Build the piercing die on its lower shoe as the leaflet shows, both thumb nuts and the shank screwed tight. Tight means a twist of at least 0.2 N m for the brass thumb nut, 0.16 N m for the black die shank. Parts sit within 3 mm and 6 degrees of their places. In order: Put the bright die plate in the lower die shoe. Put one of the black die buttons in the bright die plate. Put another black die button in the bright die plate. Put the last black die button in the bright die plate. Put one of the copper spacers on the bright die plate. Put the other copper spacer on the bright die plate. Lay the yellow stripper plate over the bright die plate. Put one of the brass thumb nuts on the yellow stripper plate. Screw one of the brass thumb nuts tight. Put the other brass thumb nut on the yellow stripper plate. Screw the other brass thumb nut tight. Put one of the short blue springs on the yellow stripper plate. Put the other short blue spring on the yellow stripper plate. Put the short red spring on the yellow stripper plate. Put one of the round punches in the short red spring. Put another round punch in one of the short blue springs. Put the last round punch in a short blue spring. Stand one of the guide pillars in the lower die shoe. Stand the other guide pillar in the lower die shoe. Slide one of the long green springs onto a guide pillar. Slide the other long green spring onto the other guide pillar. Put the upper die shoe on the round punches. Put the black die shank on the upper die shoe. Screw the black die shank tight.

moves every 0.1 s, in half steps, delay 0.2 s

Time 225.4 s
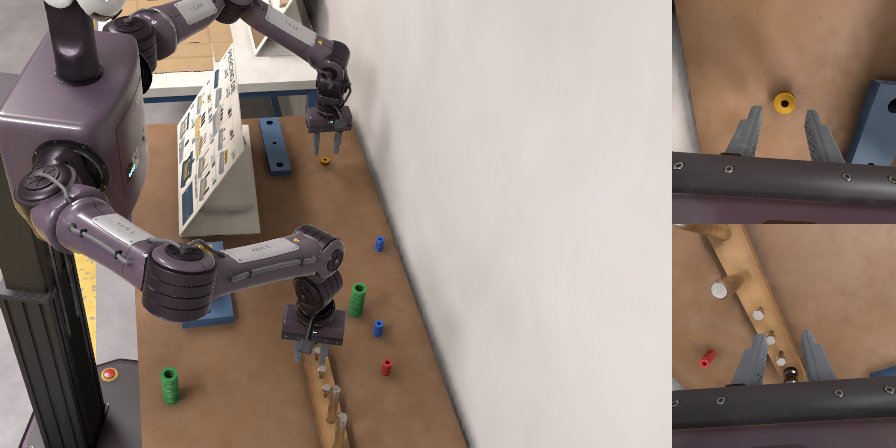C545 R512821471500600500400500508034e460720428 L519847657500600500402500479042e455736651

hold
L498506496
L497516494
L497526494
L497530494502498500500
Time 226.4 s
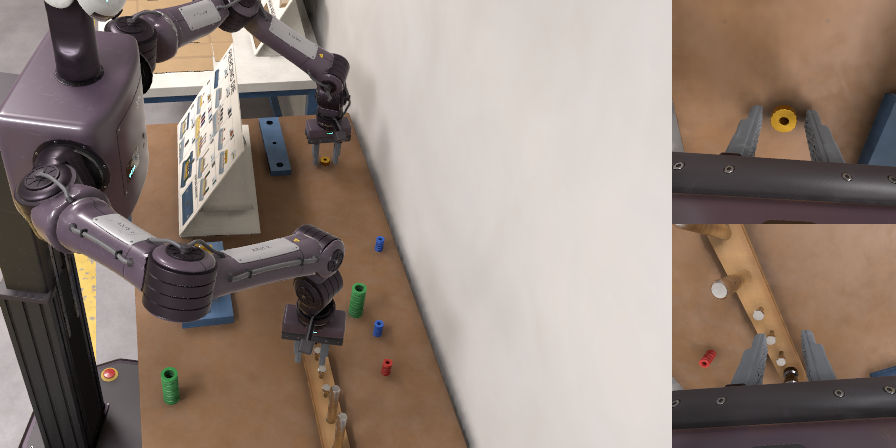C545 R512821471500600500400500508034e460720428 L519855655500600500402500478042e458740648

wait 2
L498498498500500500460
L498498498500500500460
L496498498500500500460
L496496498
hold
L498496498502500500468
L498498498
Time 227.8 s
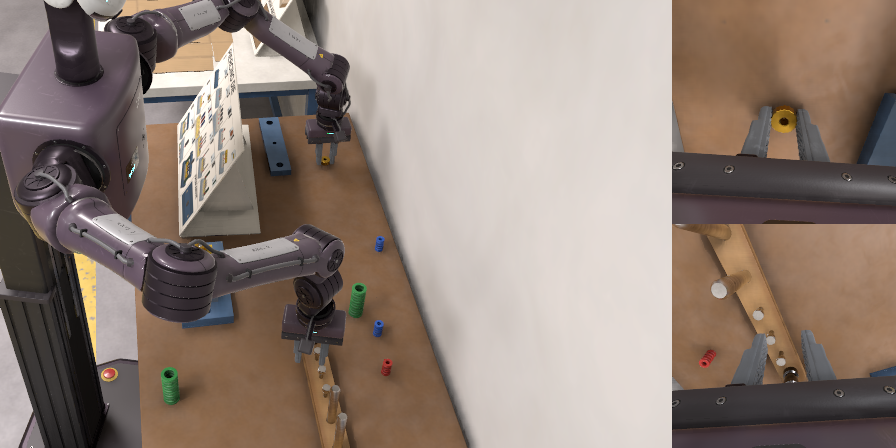C545 R512821471500600500400500508034e460720428 L519854655500600501402500478024e458740648

L465462419
L461468397
L464474385
L469478380
L473480380e525496484
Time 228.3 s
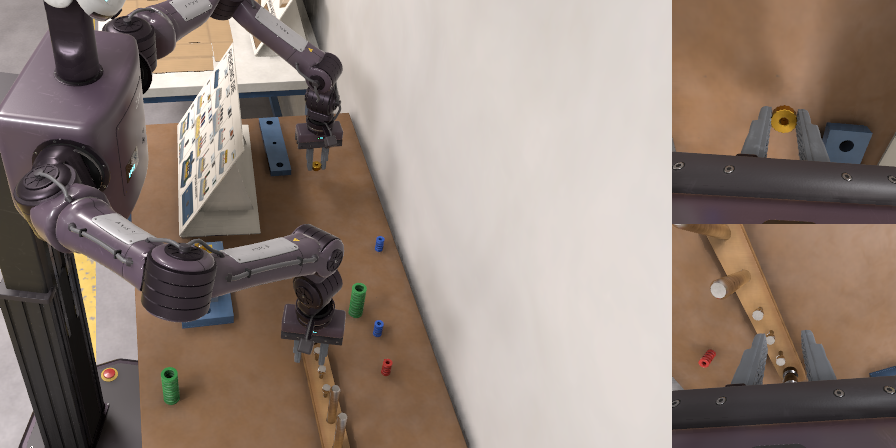C545 R511821471500600500400500508034e460720428 L511845633500600501402500478024e451736653

L475482382e538498475
L475482382e545496468
L475482380
L473484382
L471486380
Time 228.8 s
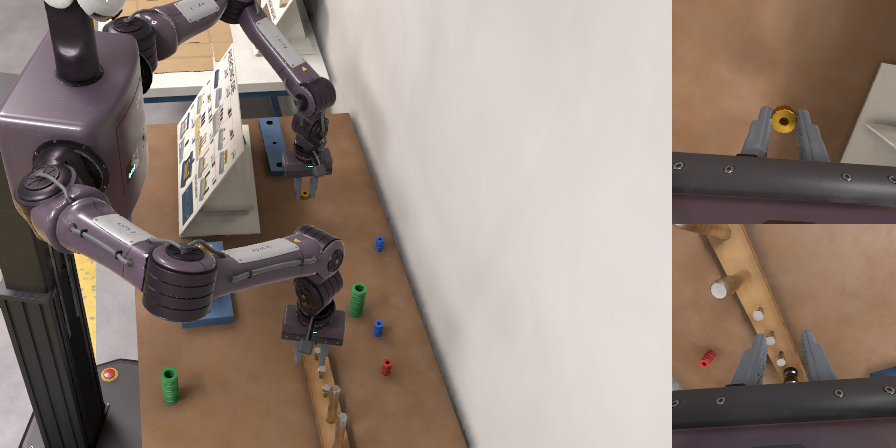C545 R512821471500600500400500508034e460720428 L506841603500600501402500478024e458735649

L468486382e557506439
L462484385498502500500e554504433
L454486388e550504431
L446486390
L439486397
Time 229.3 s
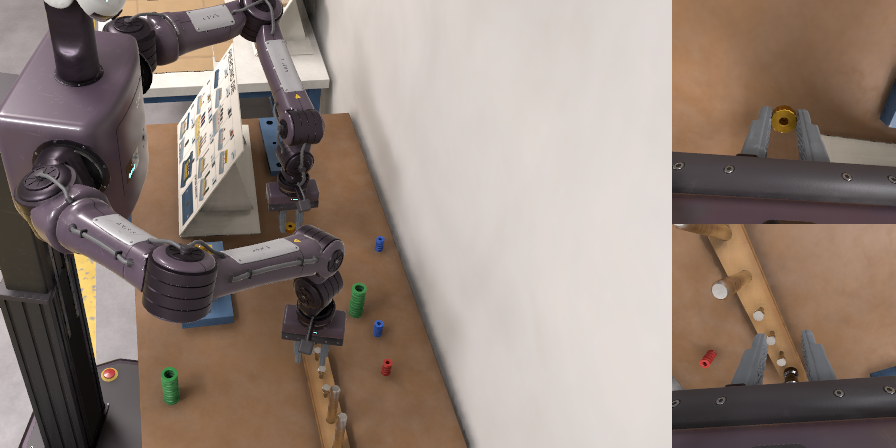C545 R512821471500600500400500508034e460720428 L496836567500600500402500479024e475736630

L429486402e539506414
L418486411e534492409
L409488420e528490407
L401490430e522484406
L399490445e514486408
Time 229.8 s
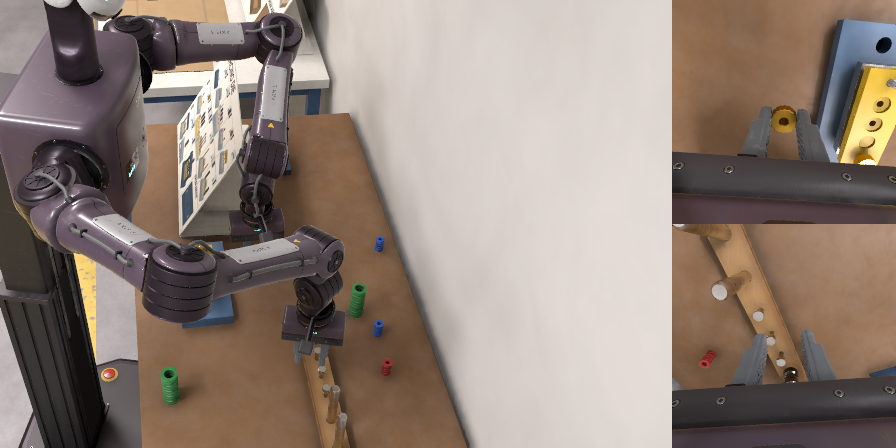C545 R512821471500600500400500508034e460719428 L479833542500600500402500479024e484737612

L412490458e509480419
L431494474e504486437
L457496488e501494466
L482498498
hold
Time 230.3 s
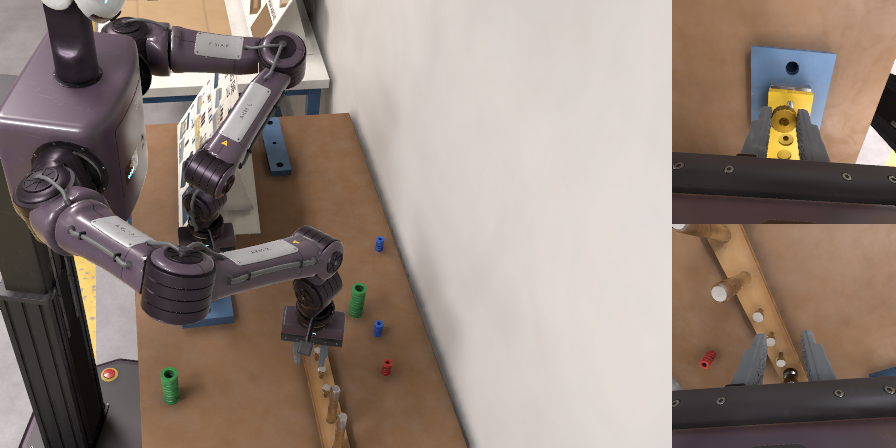C545 R511821471500600500400500508034e460720428 L456831529500600500402500479024e488733588

hold
hold
hold
hold
hold
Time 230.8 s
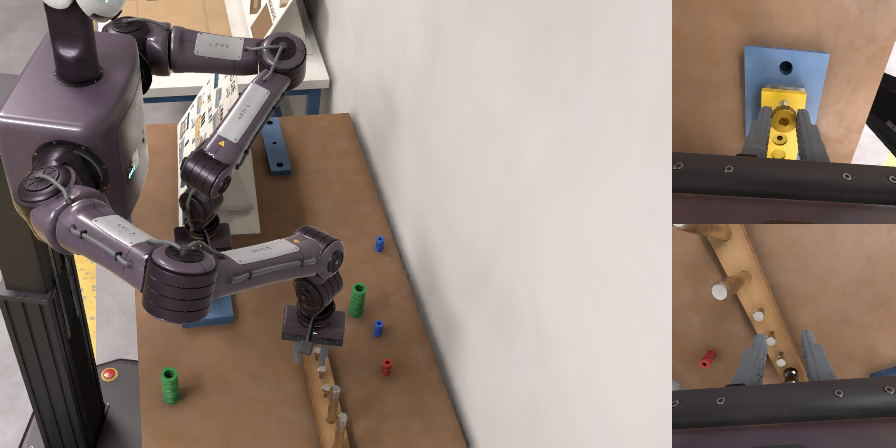C545 R512821471500600500400500508034e460720428 L455831529500600500402500479024e488733587

L498498504
L499500506
hold
hold
hold
L496500502
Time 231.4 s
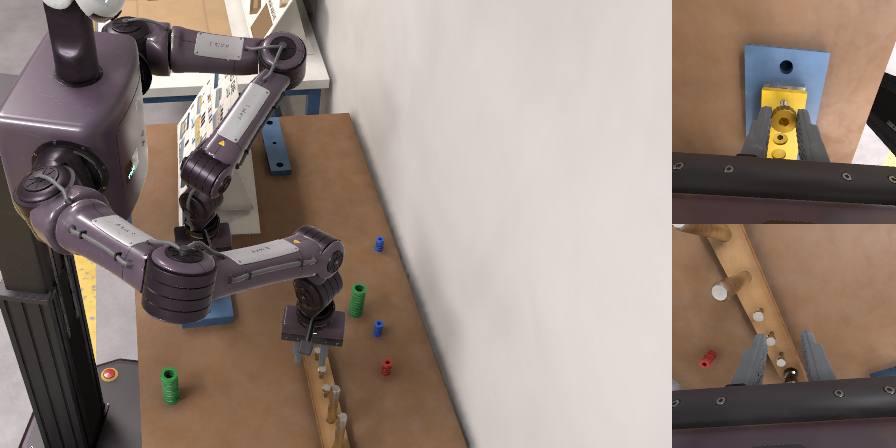C545 R512821471500600500400500508034e460720428 L455832530500600500402500479024e488733587

L498506502
L498510502
L498508504
L498506504
L498504502
L498504500
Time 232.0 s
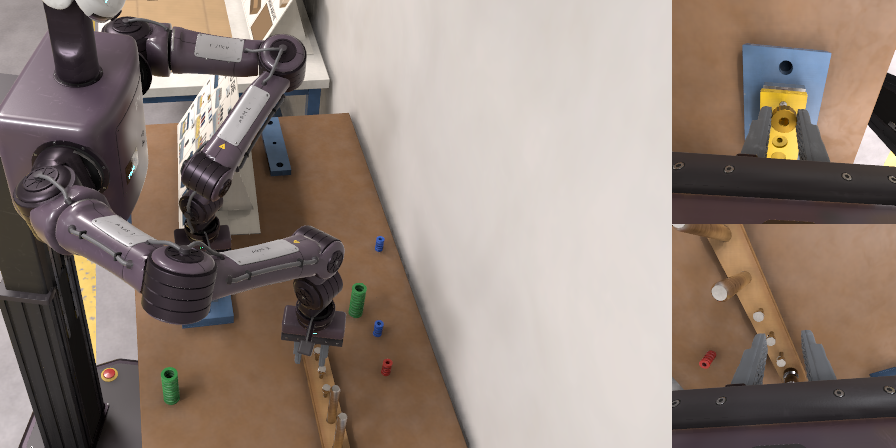C545 R512821471500600500400500508034e460720428 L455833530500600500402500479024e488734587

L498504502
L498504502
L498504502
L498506502
L498508502
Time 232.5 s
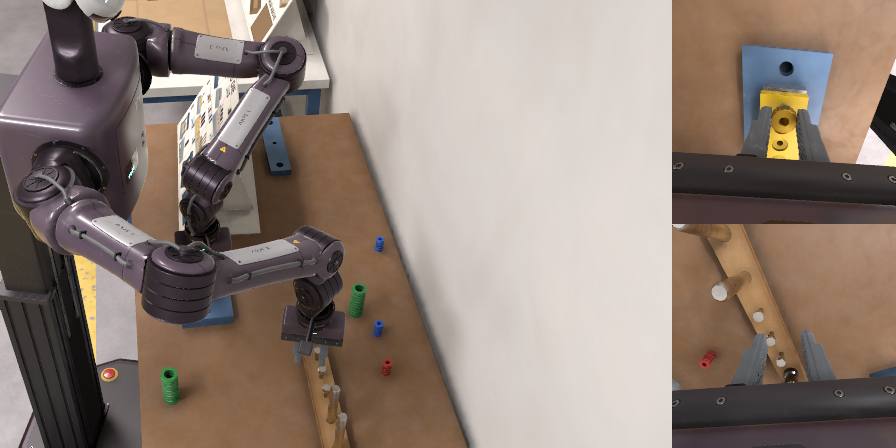C545 R511821471500600500400500508034e460720428 L455835530500600500402500479024e488735587

L498510502
L498510502
L498508502
L498504502
hold
